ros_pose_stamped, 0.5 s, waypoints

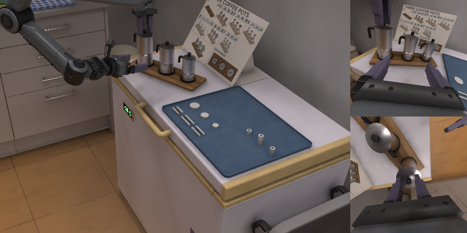R 450 46 181, 0 0 -100, -69 72 0, 34. L 264 21 120, 85 -48 -23, -49 -87 0, 94. Base. Camera -1231 -519 951, 80 20 -57, 26 -97 3
right_pose: {position: {x: 0.4496, y: 0.0457, z: 0.1807}, orientation: {x: -0.374, y: 0.928, z: 0.000, w: 0.001}}
right_gripper: {position: 0.0336}
left_pose: {position: {x: 0.2636, y: 0.0214, z: 0.1199}, orientation: {x: 0.758, y: -0.197, z: 0.602, w: 0.158}}
left_gripper: {position: 0.0940}
base: {forward: 0.0000, left: 0.0000, turn_left: 0.000}

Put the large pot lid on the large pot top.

right_pose: {position: {x: 0.4488, y: 0.0449, z: 0.2039}, orientation: {x: -0.373, y: 0.928, z: 0.000, w: 0.000}}
right_gripper: {position: 0.0335}
left_pose: {position: {x: 0.2636, y: 0.0215, z: 0.1202}, orientation: {x: 0.758, y: -0.197, z: 0.602, w: 0.158}}
